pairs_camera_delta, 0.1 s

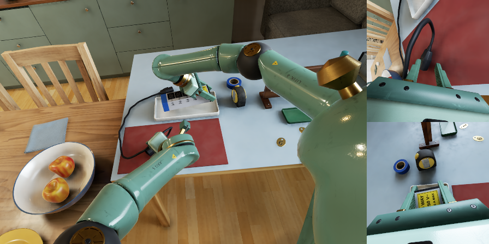R 100 -110 818, 77 32 55, 17 73 -66, 50. L -87 94 712, -39 11 92, 65 74 19, 36. Camera 615, -10 -66 -75

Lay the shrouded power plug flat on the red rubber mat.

R: position x=-1 y=+0 z=-1 rotation rx=+0.0 ry=-0.4 rz=+0.3 grip=-11 | L: position x=+23 y=+20 z=-21 rotation rx=-0.2 ry=-0.1 rz=+0.0
